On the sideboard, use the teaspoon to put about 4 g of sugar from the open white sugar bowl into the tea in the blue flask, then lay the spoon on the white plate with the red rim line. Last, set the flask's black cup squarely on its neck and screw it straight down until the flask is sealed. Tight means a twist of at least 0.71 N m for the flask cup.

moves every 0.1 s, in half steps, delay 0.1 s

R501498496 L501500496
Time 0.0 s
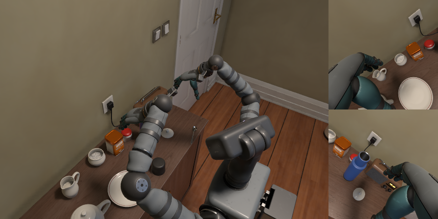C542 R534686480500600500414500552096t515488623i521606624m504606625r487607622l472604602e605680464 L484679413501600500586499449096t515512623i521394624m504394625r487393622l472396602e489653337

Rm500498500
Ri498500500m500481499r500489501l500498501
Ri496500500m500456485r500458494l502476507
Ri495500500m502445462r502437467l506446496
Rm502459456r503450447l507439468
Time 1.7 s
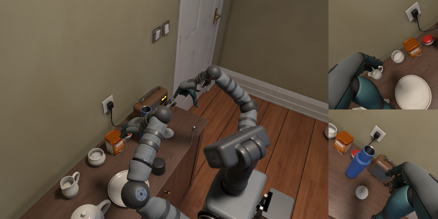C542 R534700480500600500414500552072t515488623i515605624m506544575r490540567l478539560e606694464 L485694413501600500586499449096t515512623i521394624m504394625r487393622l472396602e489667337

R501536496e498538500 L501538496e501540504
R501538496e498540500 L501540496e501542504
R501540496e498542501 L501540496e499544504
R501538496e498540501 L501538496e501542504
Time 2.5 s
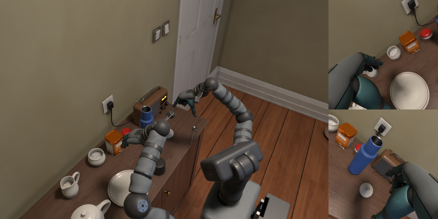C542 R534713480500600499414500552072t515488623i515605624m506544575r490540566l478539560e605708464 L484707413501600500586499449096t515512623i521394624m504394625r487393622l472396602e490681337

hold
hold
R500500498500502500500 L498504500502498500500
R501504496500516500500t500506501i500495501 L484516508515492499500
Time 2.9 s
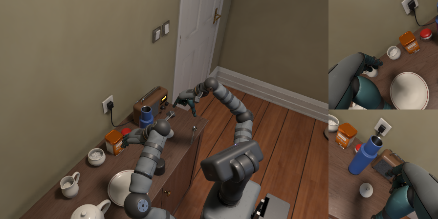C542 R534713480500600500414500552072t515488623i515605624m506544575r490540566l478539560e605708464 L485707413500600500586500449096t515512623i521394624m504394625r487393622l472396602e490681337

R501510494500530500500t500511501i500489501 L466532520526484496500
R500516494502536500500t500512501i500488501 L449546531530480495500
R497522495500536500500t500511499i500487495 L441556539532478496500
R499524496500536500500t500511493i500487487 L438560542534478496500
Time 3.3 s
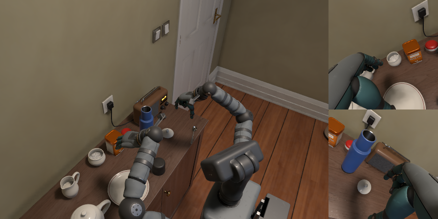C542 R534716479500600500428500569054t515499624i516593625m506544575r490540566l478539560e605708465 L476715419502598519592506460096t515512623i521394624m504394625r487393622l472396602e485686336

R500526494500536500500t500512485i500487483 L438560542532480498500
R500526494500538500500t501511484i501490488 L437558540532480498500e482546508
R500528494500538500500t501509489i501490495 L436558535534478496500e484546508
R500528494500536500500t501511495i500497499 L435556531534478496500
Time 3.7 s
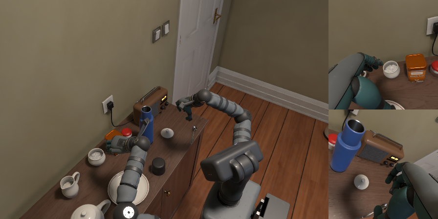C542 R533723479500600500453500589028t516516608i516575608m506544575r490540566l478539560e603708465 L460729431499589545597511480096t515512623i521394624m504394625r487393622l472396602e479699337

R500528494500536500500i501495499 L436554527532478498500
R501530494500536498500t500505498i501492497m500500498r500500499l501500499 L439552520532478498500
R501530496500536500500t499497500i500498500m500500499 L443548515532480498500
R501528496500536500500t500499500i500500501 L444544509532480496500
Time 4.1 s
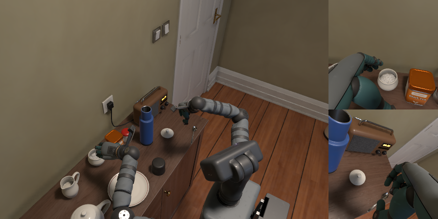C542 R533729478500600500476500597017t517524606i517568606m506544574r490540566l479539560e600708466 L447739437493578562599511497096t515512623i521394624m504394625r487393622l472396602e477708338

R503528497500536500500t500501500m500500501e477490501 L448540503534478496500
R503528497500536500500t501506499i501494498m500499500e482486500 L451536498533478498500
R505528497500536500500t502515495i503485493m500500497r500500497l500500498e482482498 L454534493532478498500
R505528497500538500500t501500500i500501500m500500501r500500501l500500501e480480497 L460530486532478496500
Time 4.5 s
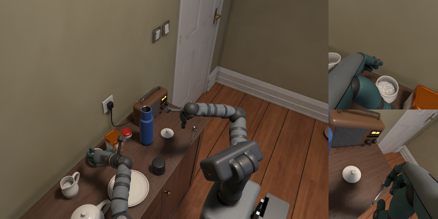C542 R534737478500600500507500600010t517528605i518563605m506543573r490540565l479539559e596706466 L434749439483559579598506517096t515512623i521394624m504394625r487393622l472396602e475722338

R504526499500538500500t500496502m500500501r500500501l500500501e478478497 L465530483530480495500
R506526500500536500500m500500502e478482497 L475534494523486498500
R508528502500536500500t499497501e480486497 L483536504513490499500
R508528502500536500500e478486497 L493522504506496500500
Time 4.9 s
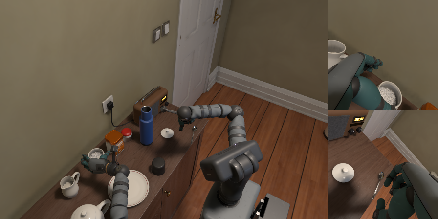C542 R535743479500600500535500594017t517525607i517569607m506543574r490540566l479539560e592702465 L427756438474546585596500529096t515512623i521394624m504394625r487393622l472396602e476730339

R509526504500536500500e478488497
R510524502500536500500e478492499
R512524503500536500500e478494499
R513524505500536500500e480498499
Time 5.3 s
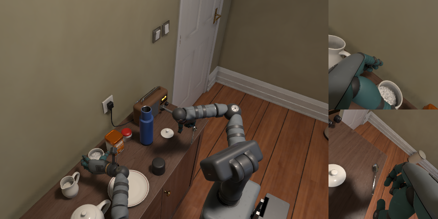C542 R537749480500600500560500580017t517525606i517569607m506543574r490540566l479539560e588700465 L427756438474545586596500529096t515512623i521394624m504394625r487393622l472396602e476731339

R513524507500536500500e482500500
R513524507500536500500e482502500
R515522508502536500500e484504500
R517522508500536500500e485504501
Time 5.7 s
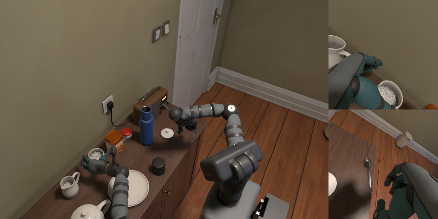C542 R539754482500600500578500563017t517525606i517569607m506543574r490540566l479539560e586700464 L427757438474545585596500529096t515512623i521394624m504394625r487393622l472396602e476731339

R518522509500536500500
R518522511500536500500
R520520511500536500500
R522520512500536500500
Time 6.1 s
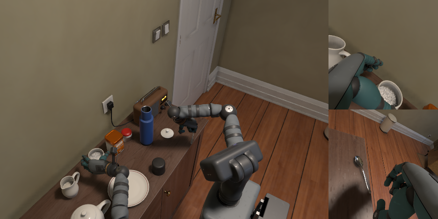C542 R543759485500600500592500539017t517525606i517569607m506543574r490540566l479539560e585702465 L427757438474545585596500529096t515512623i521394624m504394625r487393622l472396602e476731339

R521518514500536500500
R521518514500536500500
R523518514500536500500
R525518516502536499500
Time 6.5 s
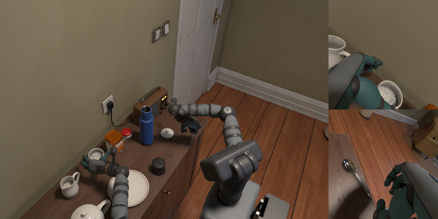C542 R548764489500600500600500509017t517525606i517569607m506543574r490540566l479539560e584706466 L427757438474545585596500529096t515512623i521394624m504394625r487393622l472396602e476731339

R523518516500536498500e487508501
R523520516500536500500e489508501
R523522516502534500500
R521532514500522500500
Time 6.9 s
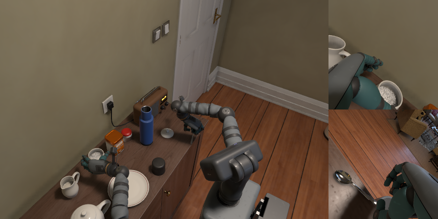C542 R553769494500600500598500481017t517525606i517569607m506543574r490540566l479539560e584708467 L427757438474545585596500529096t515512623i521394624m504394625r487393622l472396602e476731339

R518538511500508500500
R511526505
R504508499502500500500
hold
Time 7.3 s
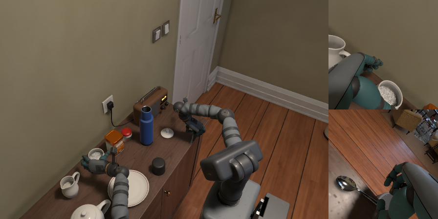C542 R555775496500600500597500477017t517525606i517569607m506543574r490540566l479539560e584711467 L427757438474545585596500529096t515512623i521394624m504394625r487393622l472396602e476731339

hold
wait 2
R501496494 L503498497
L503498495
L501498494
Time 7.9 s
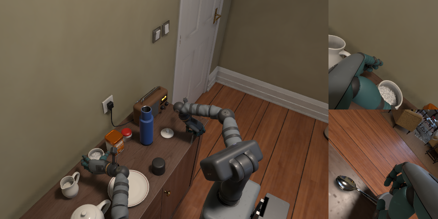C542 R555774495500600500597500477017t517525606i517569607m506543574r490540566l479539560e585711467 L427757438474545585596500529096t515512623i521394624m504394625r487393622l472396602e476731339

hold
R501498496
hold
R497508497 L499508506
R487528501 L493528519
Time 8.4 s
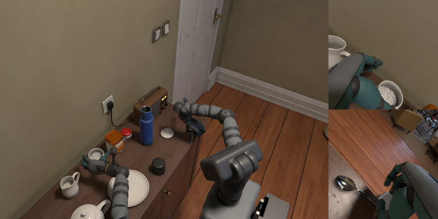C542 R555775495500600500597500477017t517525606i517569607m506543574r490540566l479539560e584711467 L427757439474545585596500529096t515512623i521394624m504394625r487393622l472396602e476731340

R483540504498500500500 L490542531
R485540502 L489544534500498500500e530540553
R492534500 L492542531
R499526498 L494540525
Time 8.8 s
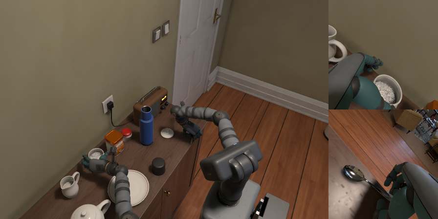C542 R552783496501600499597499477017t517525606i517569607m506543574r490540566l479539560e579714467 L424766446474545585596500529096t515512623i521394624m504394625r487393622l472396602e480737347

R501516494 L493530519
R501506496 L497522514500500500500
L498514508
hold
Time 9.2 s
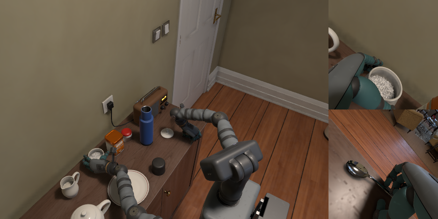C542 R552786497500600499597500477017t517525606i517569607m506543574r490540566l479539560e578716467 L423773451474546585596500529096t515512623i521394624m504394625r487393622l472396602e487741357

hold
Ri499501501
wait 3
L503498495
hold
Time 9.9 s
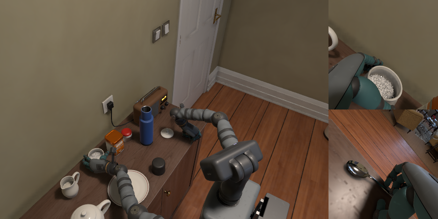C542 R552786497500600499597499477017t517525606i517569607m506543574r490540566l479539560e578716467 L423773451474546585596500529096t515512623i521394624m504394625r487393622l472396602e487741357

L503498495
hold
L503498495
Lt500498501i500502501m500503500r500503500l500502501
R501502496 Lt500496501i500505501m500505500r500505500l500503502
Lt500496501m500505500r500505500
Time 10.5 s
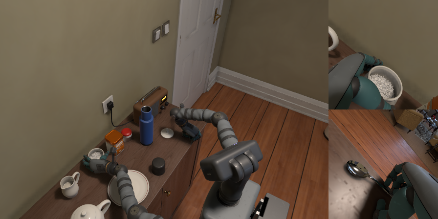C542 R552786497500600499597499477017t517525606i517569607m506543574r490540566l479539560e578716467 L423773451474546585596500529096t515511623i521396625m504395625r488395622l472397603e487741357

R501502496 Lt500494501i500506500m500505500r500505500
Ri499501502 Lt500494500i500505500m500505500r500505500l500503502
Lt500495500i500505500m500505500r500505500l500504502
Lt500496500i500505500m500505500r500505500
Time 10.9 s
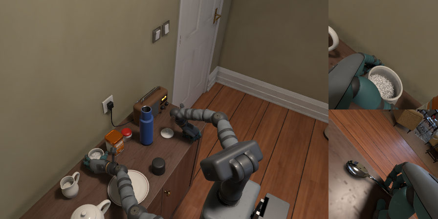C542 R552786497501600500597499477017t517525606i517569607m506543574r490540566l479539560e578716467 L423773450474546585596500529086t515503625i521404625m504402625r488402622l472400605e487741357

Ri499502502 Lt500495500i500505500m500501500r500505500l500502501
Lt500495500i500505500m500499500r500505500l500502501
R501502496t501502500i500499501 Lt500498500i500505500m500499500r500505500
R505500495t501505500i501495500 Lt500501500i500505500r500500501l501503501
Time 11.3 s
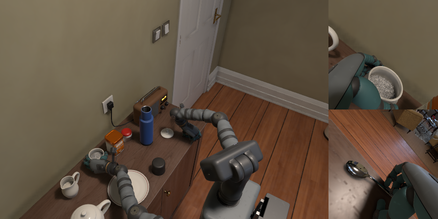C542 R552786497501600499597499477016t517525606i517569607m506543574r490540566l479539560e578716467 L423773451474546585596500529079t515500624i521410625m504403625r487407621l472404606e487741357

R510496494 Lt500495500i500502500m500501500r500501500l501506502
R516494494i500495500 Lt500481500i500507500m500505500r500502500
R522496493t500502500i500495500 Lt501468498i500513500m500508500
R518496492i501495500 Lt501465497i499517500m500509500r500505500
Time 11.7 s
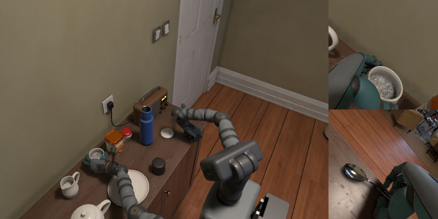C542 R554786496500600499597499477009t518529606i518564608m506543574r490540566l479539560e580716467 L423773451474546585596500529076t516498624i521411625m504404625r487406621l473409608e487741357

Rt500502500i501495500 Lt501465496i499519499m500511500l500501501
R501498496t500503500i501495500 Lr501506500l500503501
Rt500504500i500495500
Rt500504500i500495500 Lr501506501
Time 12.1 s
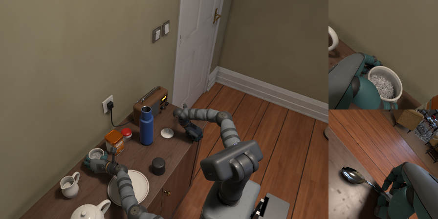C542 R556786496500600499597500477002t518533606i519557608m506543574r490540566l479539560e583716467 L423773451474545585596500529074t516497624i521411625m504405625r487407621l473412609e487741357

Rt500503500i500495500
Rt500503500i501496500
Rt500499499i500499499
Rt500502498i500497498m500500499r500500499l500500499
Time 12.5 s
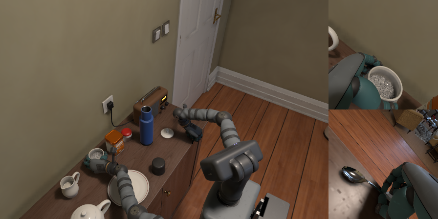C542 R556786496500600499597500477000t518535607i519554609m506543574r490540566l479539560e583716467 L423773451474546585596500529074t516497625i521411625m504405625r487407622l473412609e487741357

Rt501505497i501495496m500500497r500500497l501500497
Rt501506497i501494497
Rm500500497r500500497l501501497
Rt500503499i500496498m500500497r500500497l500500498
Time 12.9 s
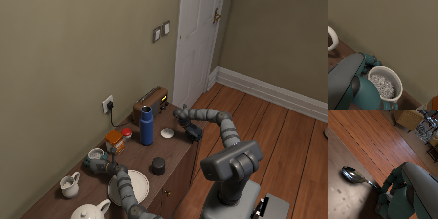C542 R556786496500600499597500477000t518536605i519553608m506543571r490540563l479539557e583716467 L423773451474546585596500529074t516497625i521411625m504405625r487407622l473412609e487741357

Rm500500497l500500498
Ri501496498m500500497r500501498l500501498
Lt499465496r501505500
hold
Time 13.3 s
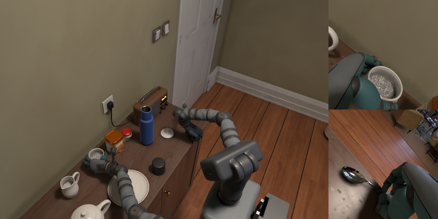C542 R555786496500600499597500477000t518536605i519553608m506544568r490540560l479540554e583716467 L423773451474546585596500529074t516497625i521411625m504405625r487407622l473412609e487741357

hold
R501490496 L503488497
R501482496e494492499 L503478495
R501478496e494490499 L506470493
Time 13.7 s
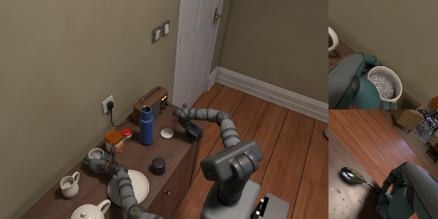C542 R555784496500600499597500477000t518536606i519552608m506543567r490541560l479541554e583715467 L423771451474546585596500530074t514497624i521411625m504405625r487406622l473412609e486740356

R503474497e499490498 L509466490
R503466497e499488498 L514460487
R503460497e499486498 L514460485
R501452496e497484497 L509474490
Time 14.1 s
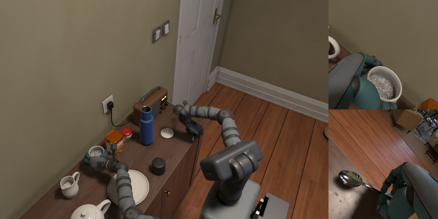C542 R555778496500600499597500477000t518536606i519552608m506543567r490541560l479541554e584712467 L425765449474545585596500530074t514497624i521411625m504405625r487406622l473412609e483738353

R501452496
R500470498 L503498497t503466496
hold
R501498496
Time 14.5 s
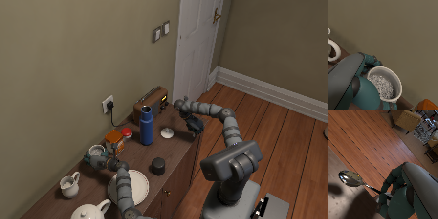C542 R555771496500600499597500477000t518536606i519552608m506543567r490541560l479541554e585709467 L425763449474546585596500529074t515497624i521411625m504405625r487406622l473412609e482737351

hold
hold
hold
R503492497498486501500 L520494484500506500500
R503488497493470502500 L539494475500512500500
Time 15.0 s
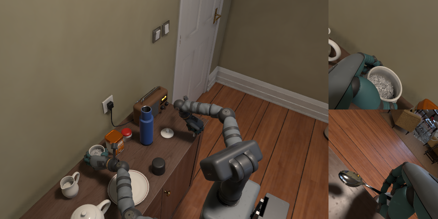C542 R555770496500600498598500481000t518536606i519552608m506543567r490541560l479541554e586709467 L427763448475546586596500528074t515497624i521411625m504405625r487406622l473412609e481737349

R501484494491464502500 L547494470500520500500e479500452
R501484494491464502500 L548496475500526500500e482494450
R501484494492464500500 L547498477500528500500e485496453
R500484492492464498500 L547498477500530500500e487496453
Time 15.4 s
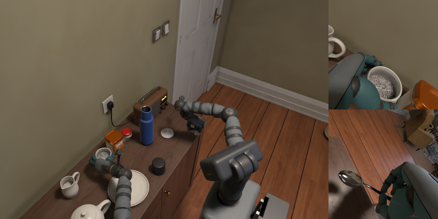C542 R555767495500600492600501506000t518536606i519552608m506543567r490541560l479541554e588708467 L436762443488546588599500513074t515497624i521411625m504405625r487406622l473412609e478737339

R499480489492462498500 L547498477500530500500e490496458
R499478487492464500500 L547496477500528500500e491490461
R497478487492464498500e501484496 L548496479500528500500
R496478484493464496500t501504499m500500501e497480495 L548494481500528500500
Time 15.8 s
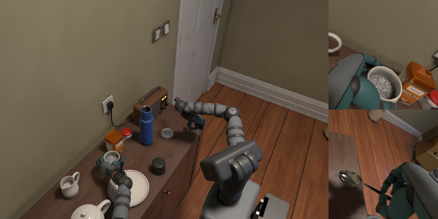C542 R555763493505599486593501537000t518536606i519552608m506543567r490541560l479541554e591705466 L449762438510546588599500489074t515497624i521411625m504405625r487406622l473412609e475735326

R492476484491464496500e497482495 L548494481500526500500
R490476483491464496500e495482495 L548494481500526500500
R486474480493464496500e493482494 L548492481500526500500
R485472478493464496500e493482494 L548492481500526500500
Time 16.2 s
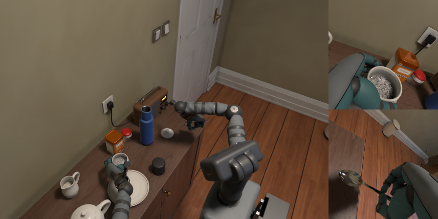C542 R553758489513597482579501561000t518536606i519552608m506543568r490541560l479541554e591701465 L460761435527546585595500469074t515497624i521411625m504405625r487406622l473412609e474732320

R485470478493464494500e491480494 L548494483500526498500
R481470477495464495500e487478493 L548492483500526498500
R477470476495464495500e485478492 L548492483500526500500
R475468475493464494500 L549492485500528502500
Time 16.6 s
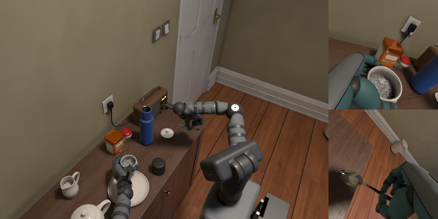C542 R549751485522596482559502580000t518536606i519552608m506543568r490541560l479541554e590697463 L471760431544545578587500451074t515497624i521411625m504405625r487406622l473412609e473726316

R473466475494464492500 L545494486500530500500
R472468472496464493500 L538494487500530500500
R470468472498464493500 L523494491500518500500
R467468473498464493500
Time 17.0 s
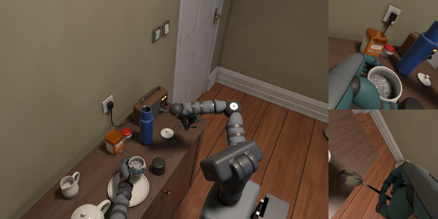C542 R543745480531594485538502592000t518536606i519552608m506543568r490541560l479541554e587694462 L479759429557546568576500435074t515497624i521411625m504405625r487406622l473412609e473719317

R464468472498464493500
R462468472498464491500
R460468471498464491500e466474481
R458468471498464491500e466474479
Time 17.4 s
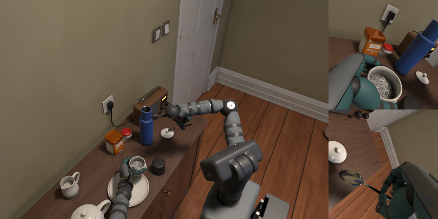C542 R534737475541591495507502600000t518536606i519552608m506543568r490541560l479541554e580688458 L479759429558545568576500435074t515497624i521411625m504405625r487406622l473412609e473718317

R458470471500464492500e466478481
R455472472500462492500
R455474474502464492500 Lt503466496r501507501
R455476472502464492500
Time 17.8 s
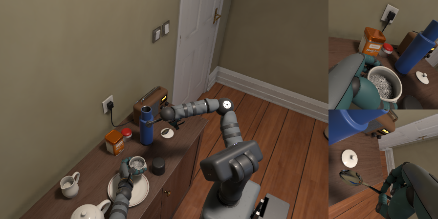C542 R526732470547588506483503598000t518536606i519552608m506543568r490541560l479541554e575684455 L479759429558546568576500435074t515497624i521411625m504405625r487406622l473412609e473718317

R453476472502464492500
R453478474501464494500 Lr501505500
R453480474503464495500
R455482474504464493500
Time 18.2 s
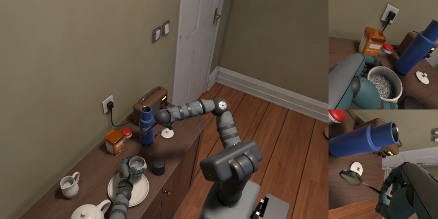C542 R515727465548585520456503590000t518536606i519552608m506543568r490541560l479541554e569681451 L479759429558545568576500435074t516497625i521411625m504405625r487407622l473412609e473718317

R454486476504464493500e472492479
R454488476506464493500
R457490475505464495500
R457494475505464495500
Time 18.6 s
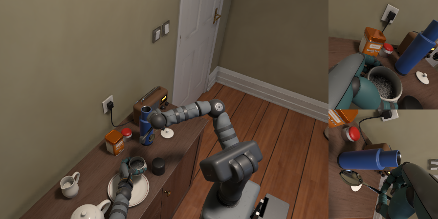C542 R502723460544581539431503572000t518536606i519552608m506543568r490541560l479541554e562679446 L479759429558545568576500435074t516497625i521411625m504405625r487407622l473412609e473718317

R458496477507464496500
R461498476507462496500
R463502474507462496500
R463504476507464496500
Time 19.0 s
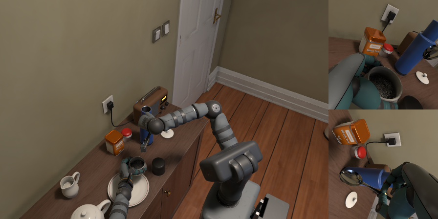C542 R493723455534577554413503550000t518536606i519552608m506543568r490541560l479541554e559680445 L479759429558545568576500435074t516497625i521411625m504405625r487407622l473412609e473718317

R463506476507464496500e487502493
R465510475509464498500
R469512474508464500500
R470514472509464498500
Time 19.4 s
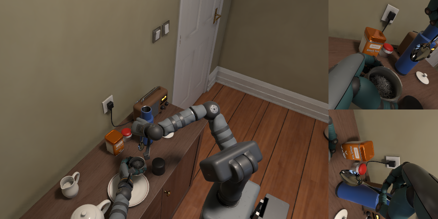C542 R485725451521573565404503528000t518536606i519552608m506543568r490541560l479541554e558680443 L479759429558545568576500435074t516497625i521411625m504405625r487407622l473412609e473718317

R472516472509464498500
R474518471506466500500 Lt501466496r502506500
R486512482504480501500
hold
